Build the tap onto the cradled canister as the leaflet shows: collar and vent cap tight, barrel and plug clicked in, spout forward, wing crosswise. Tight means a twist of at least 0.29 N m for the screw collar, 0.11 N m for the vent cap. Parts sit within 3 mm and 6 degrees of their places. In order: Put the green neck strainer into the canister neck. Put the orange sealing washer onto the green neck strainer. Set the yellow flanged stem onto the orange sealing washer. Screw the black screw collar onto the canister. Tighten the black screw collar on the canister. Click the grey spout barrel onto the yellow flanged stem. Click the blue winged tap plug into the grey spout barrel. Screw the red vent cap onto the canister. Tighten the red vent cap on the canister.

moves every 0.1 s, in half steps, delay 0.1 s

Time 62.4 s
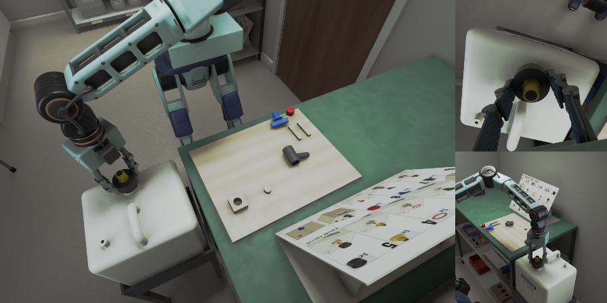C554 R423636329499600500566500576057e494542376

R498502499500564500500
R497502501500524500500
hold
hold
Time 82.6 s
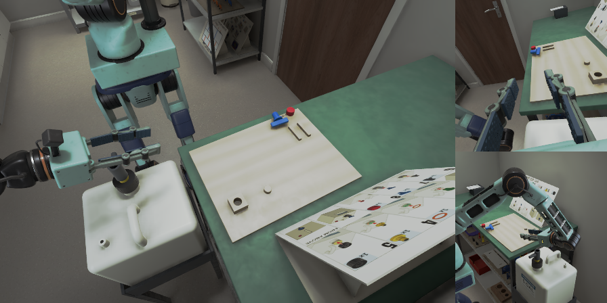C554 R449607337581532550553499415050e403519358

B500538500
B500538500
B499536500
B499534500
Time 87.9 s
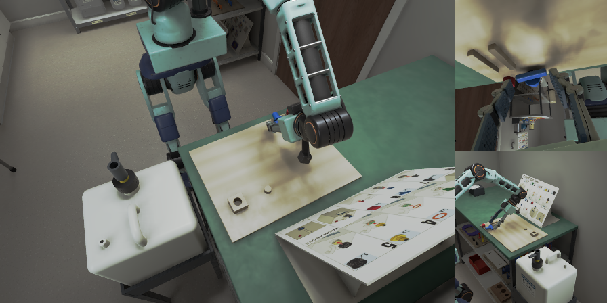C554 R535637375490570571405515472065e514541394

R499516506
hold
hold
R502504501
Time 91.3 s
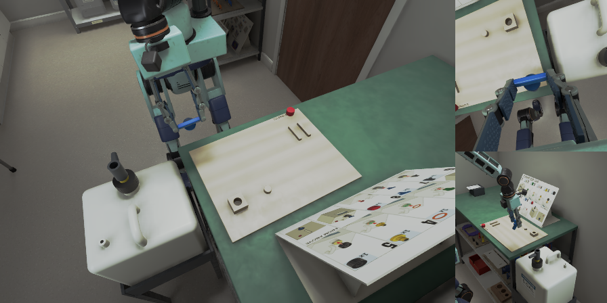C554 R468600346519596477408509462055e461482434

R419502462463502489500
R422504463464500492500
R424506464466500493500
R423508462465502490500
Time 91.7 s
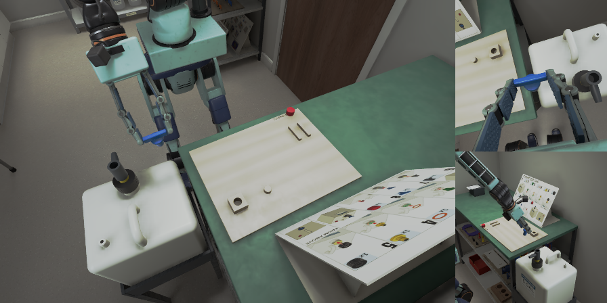C554 R450600338526584452408506461055e454482432

R416510458463502489500e500528405
R421508461464500492500e497536399
R436508468469500494500
R458506480480502495500
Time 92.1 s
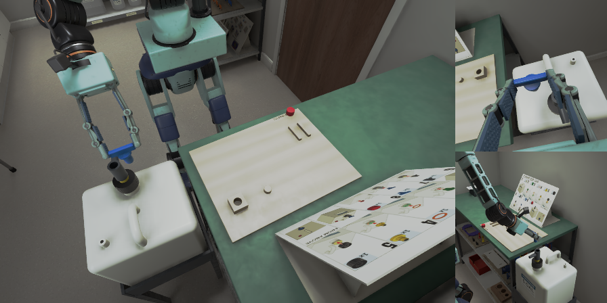C554 R433602330531567433408503460055e453488414

hold
R498500499
hold
hold
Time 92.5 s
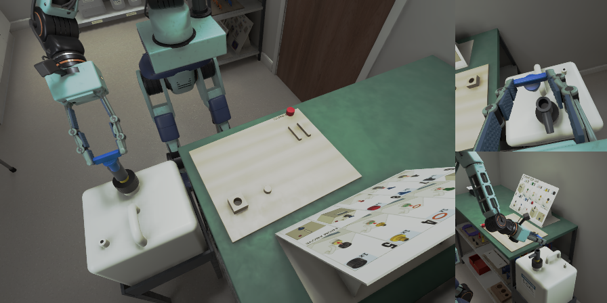C554 R427603328532560427408501461055e451491406

R495502506505500504500
R486506516512498508500
R482510520516498508500
R482510520516498508500
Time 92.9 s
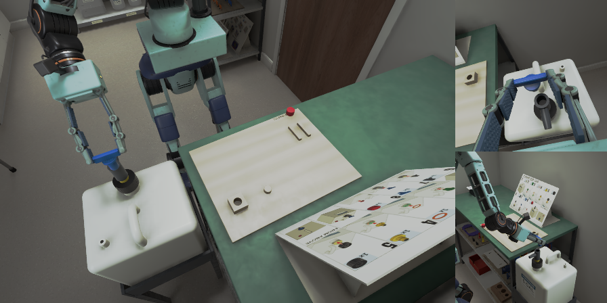C554 R426604329530564429408500461055e451490408

R487510514512500508500
R493510506
R500510500
R500510500
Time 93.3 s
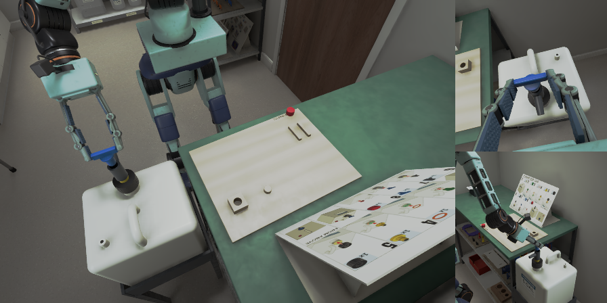C554 R423606332527571435408499460055e452490409

R500508500
R500508500
R500510500
R500512500
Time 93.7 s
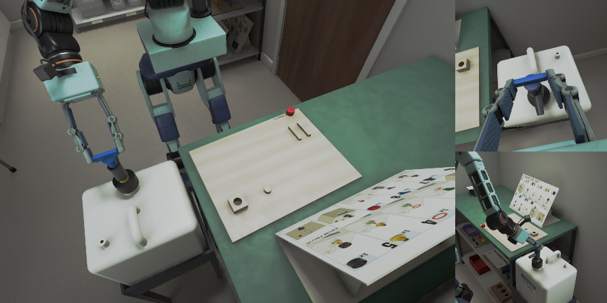C554 R423608332527571435408499460055e452491407

R500508500
hold
R500500500
hold
hold
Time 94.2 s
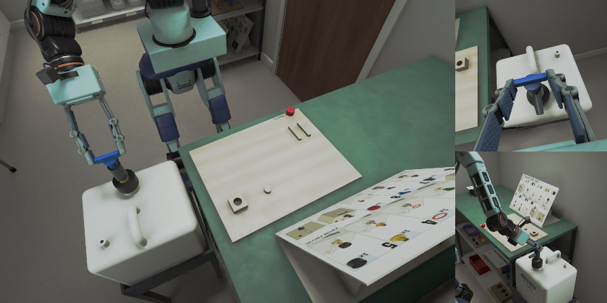C554 R423609332527571435408499460055e452492406

R500506500
R499516502
R499522502
R500524500
R500522500
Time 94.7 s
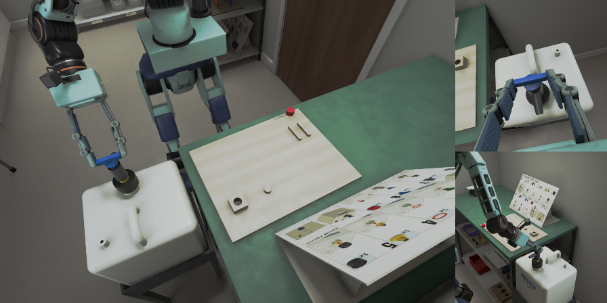C554 R423612332528571435408499460055e452493403

R500516500
R501516503
R501520503
R501522503
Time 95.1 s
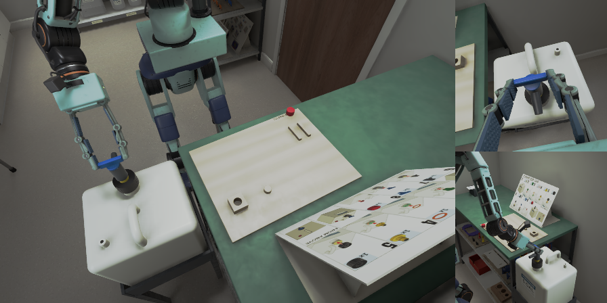C554 R423614332528570434408499460055e451495400

hold
hold
R501512503
R501504503
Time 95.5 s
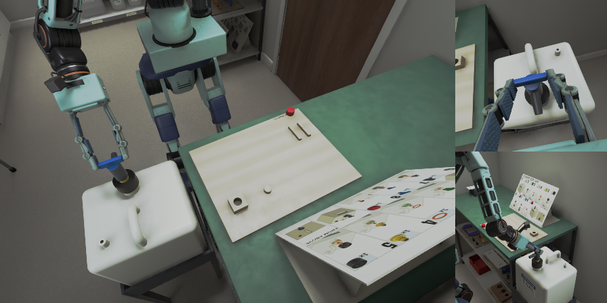C554 R423615332528569433408499460055e451496399

R501500503
R501496503
R499494502
hold
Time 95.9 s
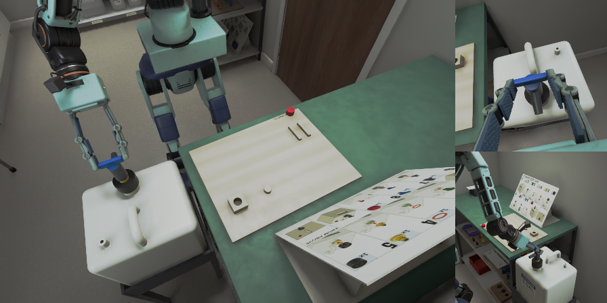C554 R423614332527571435408499460055e451495401

hold
R499498502
R499498502500500500517
hold
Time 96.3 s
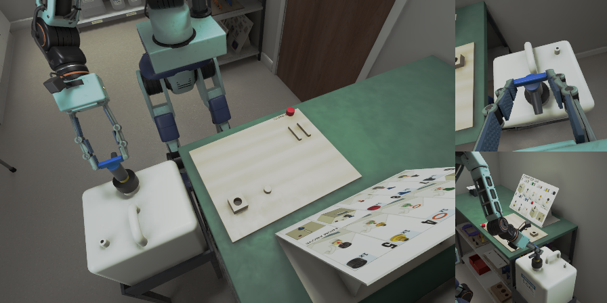C554 R423614332527571435408499460055e451495401

R501500503
hold
hold
hold
R500478504499498502500
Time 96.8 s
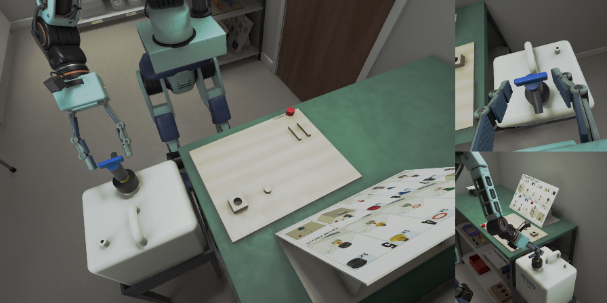C554 R423614332527571435408499460072e451494401

R503456508500492504478
R525462503499478517500
R549482490497464530500
R568498481497456539500
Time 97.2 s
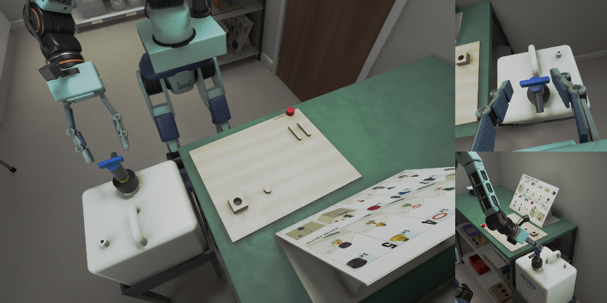C554 R425608333528572437412493453064e452490409

R576502480497450545500
R581506487497446545500e537494524
R587508494496446542500e535494523
R591508503497446540500
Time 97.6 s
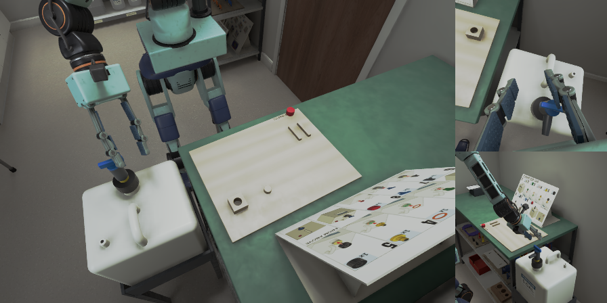C554 R441608329526580446442468425050e459488415

R598508513497444539500
R599510520499446535500
R597512528500450533500
R598510535499450530500
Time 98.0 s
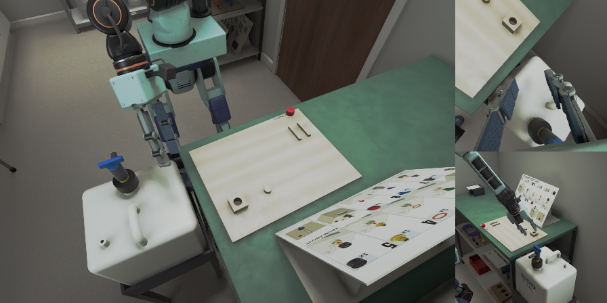C554 R462610331522586454488456411050e466486421

R598510541501450527500
R593512546502450525500
R589512551503448526500e540504528
R586512561503444526500e542504533
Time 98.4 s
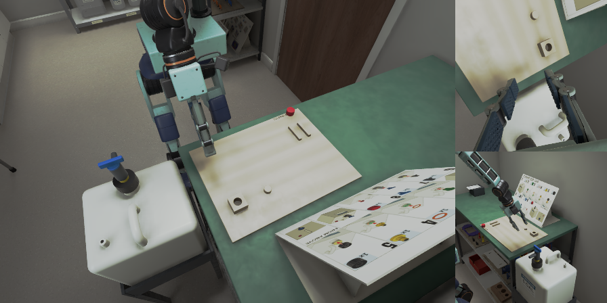C554 R483612340518591462532458415050e472486427

R584512566503444526500
R575514571502444523500
R571514575505442522500
R569512579506442520500
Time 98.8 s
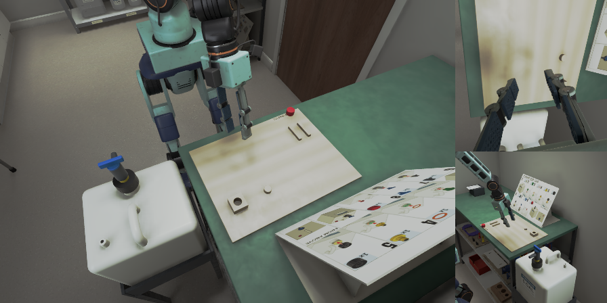C554 R501615354514595471572470437050e480487435

R571514580507440519500
R572516578508438517500
R573518574509436518500
R572518567510436516500
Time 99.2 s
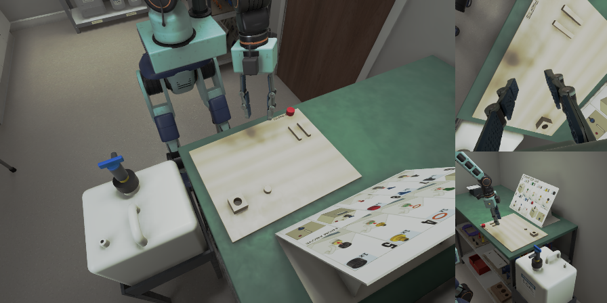C554 R517618371510598481596485476050e484487440

R572520563509434513500
R574520559510432511500
R571522556512436512500
R566532548511442510500
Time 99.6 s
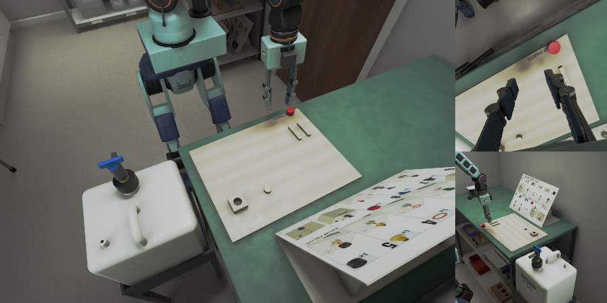C554 R533623385505600492597497525050e492491440

R553542538508452506500
R533548524505468503500
R516548512504486502500
R505530503503496499500
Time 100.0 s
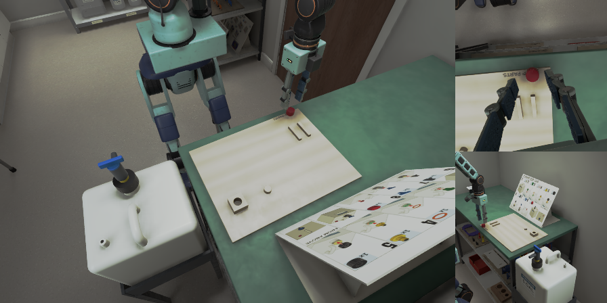C554 R544631393500600499581500558050e502498437

hold
hold
hold
R500518496
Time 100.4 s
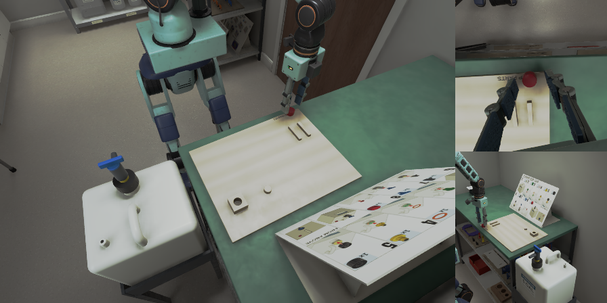C554 R545635394500600500580500560050e503499434

R497530492
R498522495
hold
R500500500
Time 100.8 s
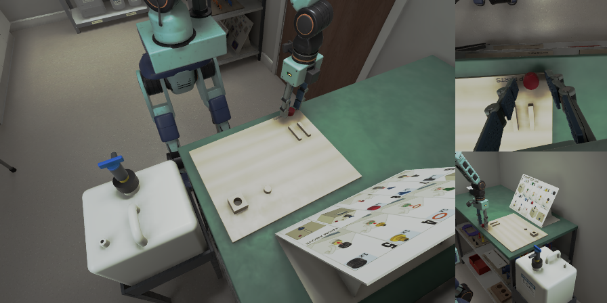C554 R545639392500600500580500560050e505501431

hold
hold
hold
R500500500500500500460
R500500500500500500460
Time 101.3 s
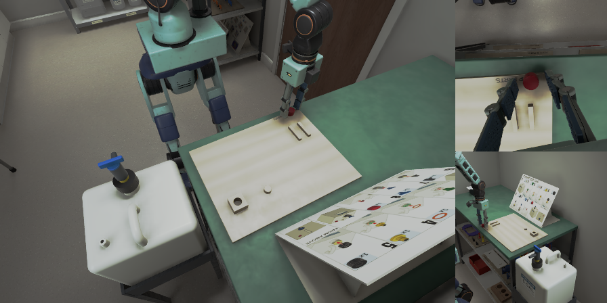C554 R545639393500600500580500560050e505501431

R500500500500500500460
R500500500500500500461
hold
hold
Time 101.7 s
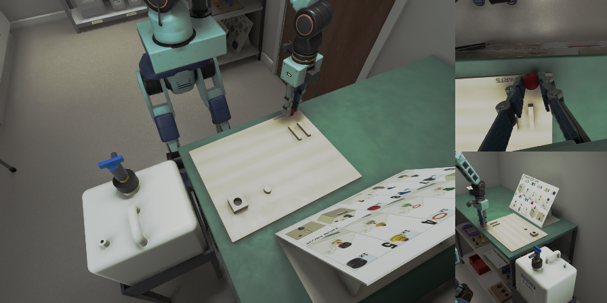C554 R545639393500600500580499560025e505501431

hold
hold
R498474499
R494446495500502500500
R469438477500512500500
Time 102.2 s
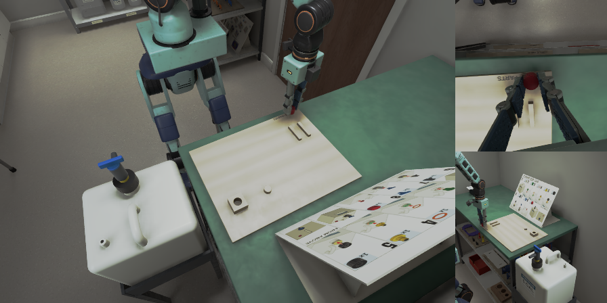C554 R545635392501600500580499560025e503500432

R443446456499520502500
R428458442502526501500
R422470437502530501500
R418476435499532502500
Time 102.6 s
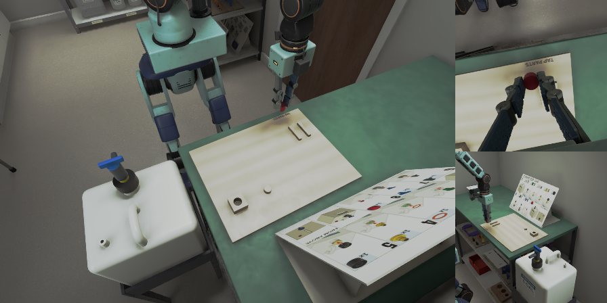C554 R532625383501600501589499546025e493494432

R418476435499532502500
R418480435499530502500
R416486434499530502500
R416490434499530502500
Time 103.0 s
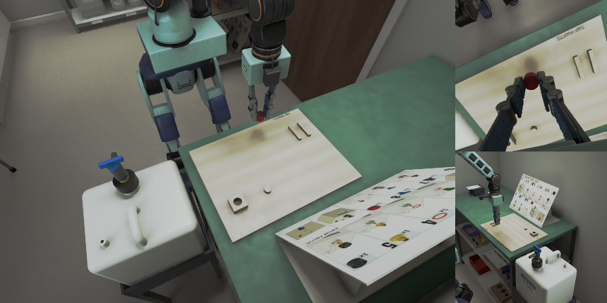C554 R514620368501600500597499523025e486491427

R416492434500530500500e492504474
R416496434500532500500e497508470
R418500435499532502500e493512463
R416502434499530502500e493516459
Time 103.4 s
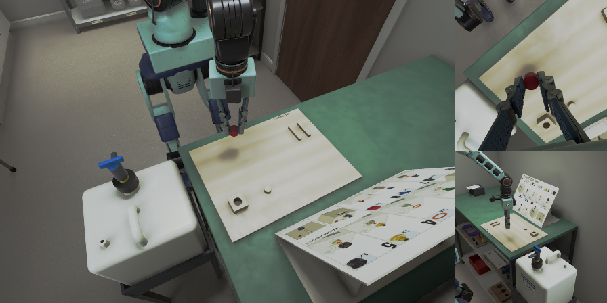C554 R495618354501600501600499499025e483492421

R416502434499530502500e493518455
R418502435500532500500e492518452
R416504434497532501500
R416504434497532501500
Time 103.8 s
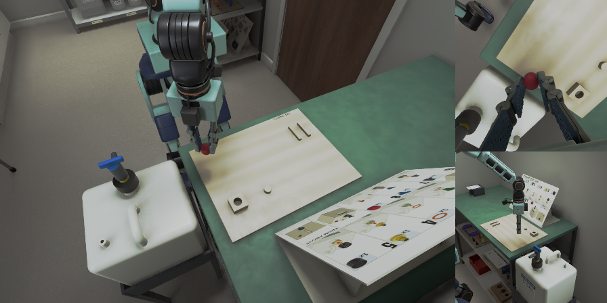C554 R477619340501600501597500475025e481496411

R416504434500532500500
R414504433500530500500
R415504431497530501500
R416504434497532501500
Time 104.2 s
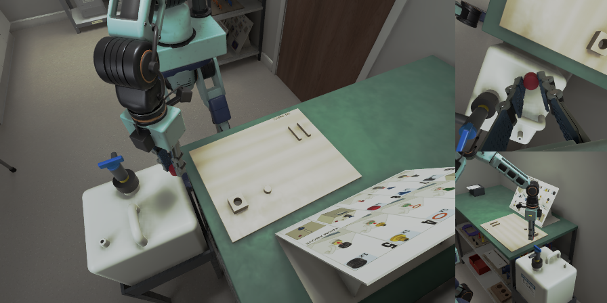C554 R458620325500600501588500453025e478502398

R416506434500532500500
R416508434500532500500
R416510434497532501500
R416510434497530501500
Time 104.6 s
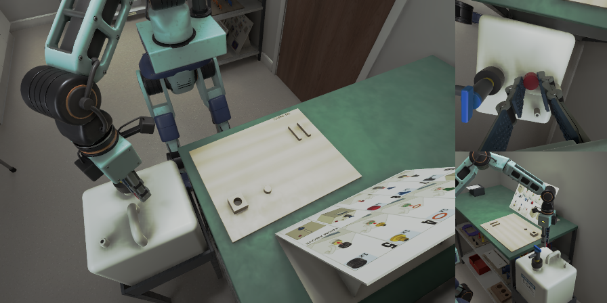C554 R439621311500600501574501433025e471512385

R416512434497530501500
R418512435497530501500
R418514435498532499500
R419522438498530499500
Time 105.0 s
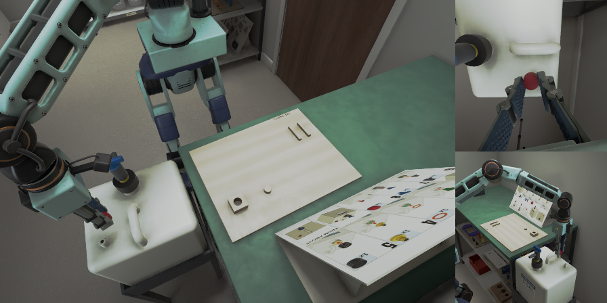C554 R421623296500600501557501418025e460526373

R427534444497526501500
R455544464497516501500
R483550483497508501500
R498532495
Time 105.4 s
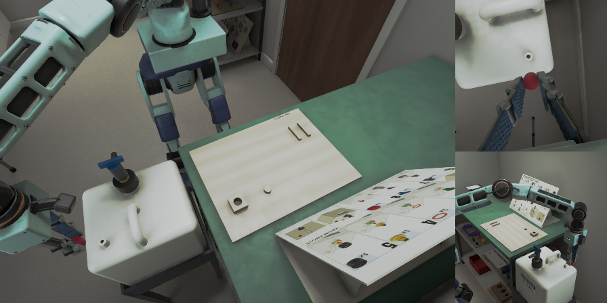C554 R408632287500600501542501409025e445544364

hold
R500498500
hold
R502500501
R518502509
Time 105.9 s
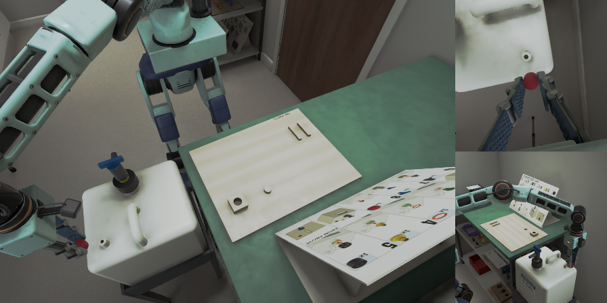C554 R408634286500600500542500409025e445545364

R535504514501500498500
R541502517
R535504514
R520508509
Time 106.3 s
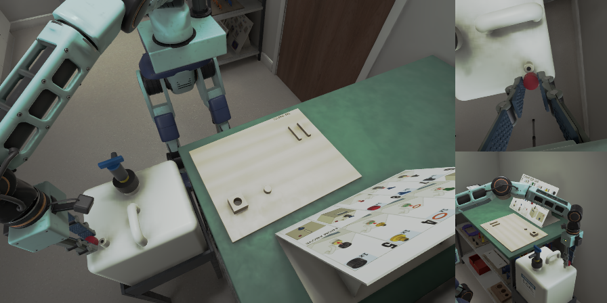C554 R414635289501600500542500409025e451541365

R507510503
R500508500
hold
hold
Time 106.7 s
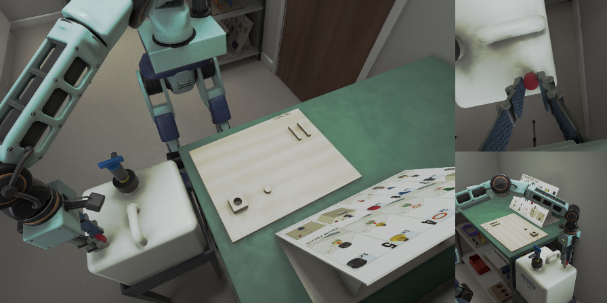C554 R416637290501600500542500409025e453541365

hold
R500502500
R500504500
R500506500
R500506500
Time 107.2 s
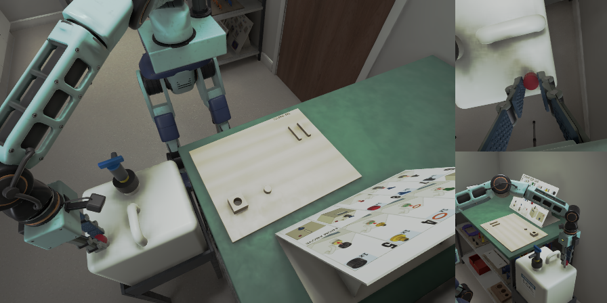C554 R417637290501600500542500409025e453541365

R500508500
R500510500
R500510500
R500506500
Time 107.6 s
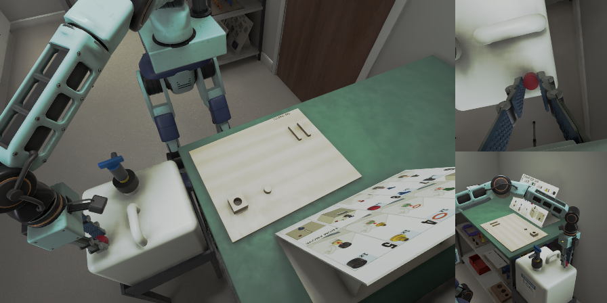C554 R417639290501600500542500409025e453542365

R498504499
hold
hold
R500504500500544500500
R498504499500588500500
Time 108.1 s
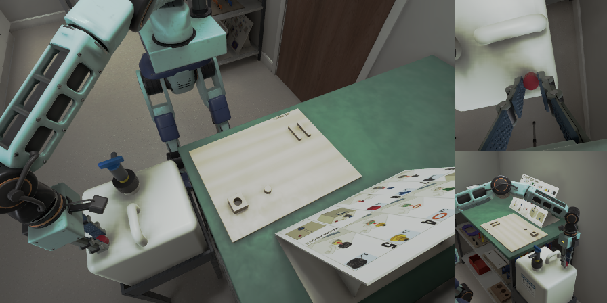C554 R417639290501600500538500407025e453542365

R498506499500604500500
R498506499500606500500
R500506500502606501500
R500506500502606501500
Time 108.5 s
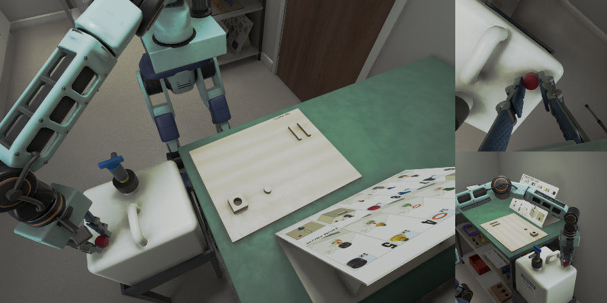C554 R417639290501600500462500407025e456544364

R500506500502606501500
R499506502502606501500
R499506502502608501500
R499506502502604501500
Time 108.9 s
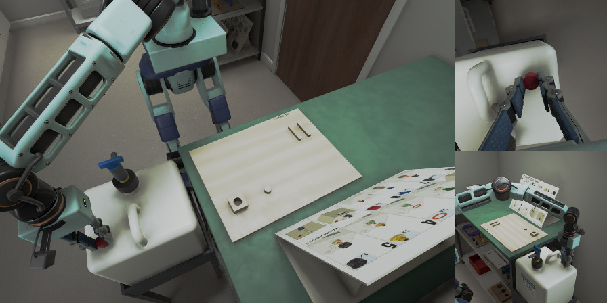C554 R416639290501600499407500463025e459546364

R499506502502606501500
R499506502502606501500
R499506502502606501500
R499506502502606501500
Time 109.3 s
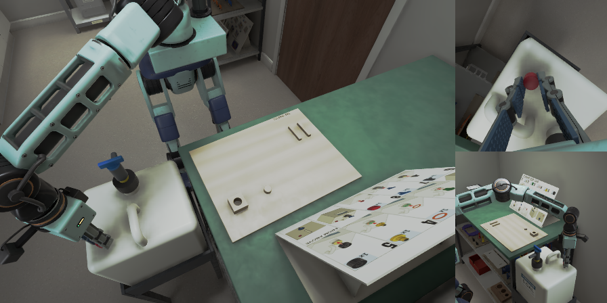C554 R416639290500600499408500540025e462549364

R499506502502604501500
R499506502502606501500
R499506502502606501500
R499506502502606501500
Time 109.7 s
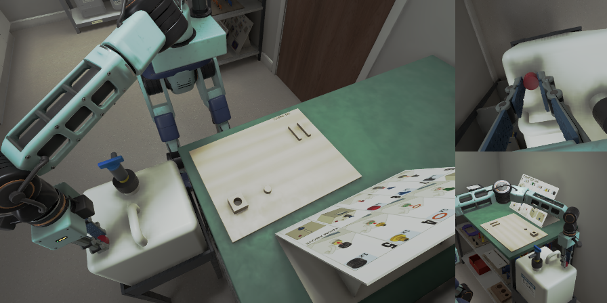C554 R417639290499600499465500594025e463552363

R501506503502606501500
R501506503501608498500
R501506503501604498500
R501506503503604499500
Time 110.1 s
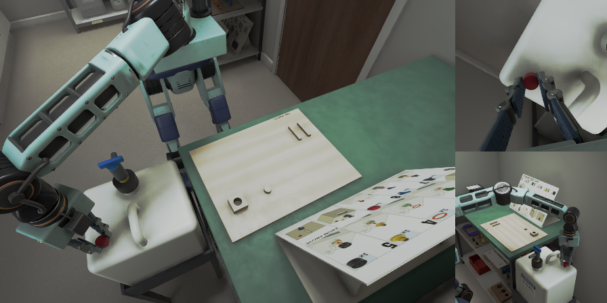C554 R416639290500600499542501591025e464554363

R501506503502606501500
R501506503503608499500
R501508503503606499500
R501508503503606499500
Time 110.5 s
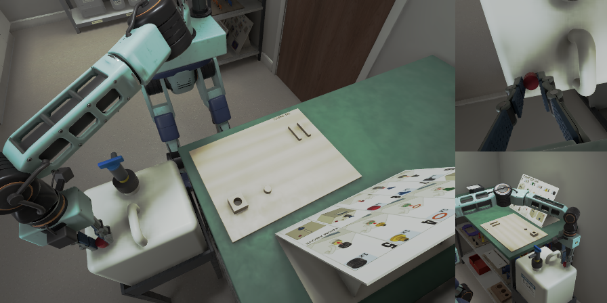C554 R416639290500600500594500533025e465557363

R501508503503606499500
R501508503503600499500
R501506503503562499500
R501506503500522500500
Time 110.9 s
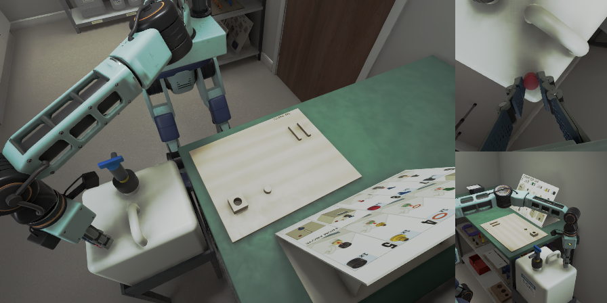C554 R416639290500600500592500462025e465559362

R501506503500504500500
hold
R500506500503500499517
hold
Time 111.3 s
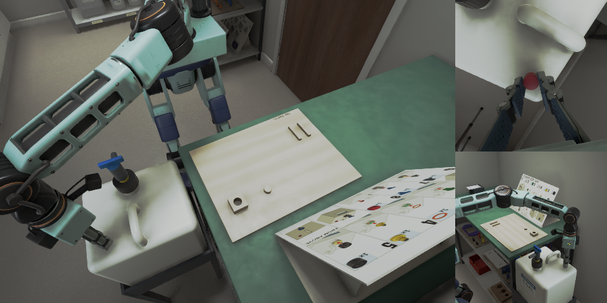C554 R416639290500600500591500458025e465559362

hold
hold
R501500503500494500500
R500500500500456500500
